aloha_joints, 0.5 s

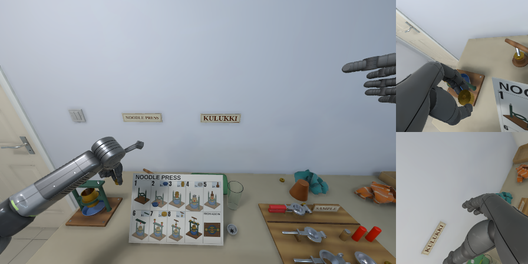R joints 33 131 18 126 -87 58 -30, 353 -298 695, 87 45 -21, 43 -89 -15, 96, tips 15 -12 123, 21 106 124, 4 106 125, -13 107 122, -28 104 102. L joints 67 52 -54 102 40 -107 79, 514 352 278, 0 0 -100, -67 -74 0, 23, tips 15 -26 124, 24 -64 125, 7 -65 125, -10 -43 56, -22 -41 51. Torso joints 366. Base. Camera 84 2 693, 91 2 -40, 2 -100 0
[1.174, 0.905, -0.943, 1.788, 0.706, -1.862, 1.385, 0.24, 0.015, -0.026, 0.124, 0.024, -0.064, 0.125, 0.007, -0.065, 0.125, -0.010, -0.043, 0.056, -0.022, -0.041, 0.051, 0.580, 2.287, 0.319, 2.194, -1.519, 1.004, -0.520, 1.00, 0.015, -0.012, 0.123, 0.021, 0.106, 0.124, 0.004, 0.106, 0.125, -0.013, 0.107, 0.122, -0.028, 0.104, 0.102, 0.366, 0.000, 0.000, 0.000]

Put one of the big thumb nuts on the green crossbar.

[1.192, 0.866, -0.940, 1.431, 0.593, -1.848, 1.460, 0.09, 0.016, -0.036, 0.121, 0.023, -0.059, 0.124, 0.006, -0.059, 0.123, -0.011, -0.043, 0.056, -0.022, -0.041, 0.051, 0.580, 2.286, 0.319, 2.194, -1.519, 1.004, -0.520, 1.00, 0.015, -0.012, 0.123, 0.021, 0.106, 0.124, 0.004, 0.106, 0.125, -0.013, 0.107, 0.122, -0.028, 0.104, 0.102, 0.366, 0.000, 0.000, 0.000]
